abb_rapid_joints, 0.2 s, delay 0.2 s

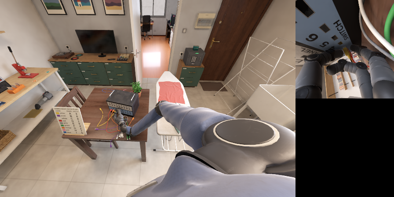R joints 51 21 -120 63 65 -44 -73, 951 -145 818, 100 -1 -6, -4 56 -82, 0, tips 0 -15 166, 15 25 176, -15 -25 119. Torso joints 911. Base. Camera 128 -49 1731, 61 -39 -69, -54 -84 0
MoveAbsJ [51.2,21.4,-120.2,62.7,64.9,-44.1,-73.0], vmax, fine, tool0;
g_MoveTo 0.0;
Set_thumb [0.0,-15.1,165.5];
Set_index [15.2,24.9,176.0];
Set_middle [-15.2,-25.4,119.3];
Set_torso [910.6];
Set_base [0.0,0.0,0.0];

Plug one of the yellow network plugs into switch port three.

MoveAbsJ [51.5,21.8,-120.1,63.0,64.3,-44.0,-72.5], vmax, fine, tool0;
g_MoveTo 8.2;
Set_thumb [0.0,-33.4,165.7];
Set_index [15.2,23.7,177.1];
Set_middle [-15.2,-25.4,119.2];
Set_base [0.0,-0.1,0.0];
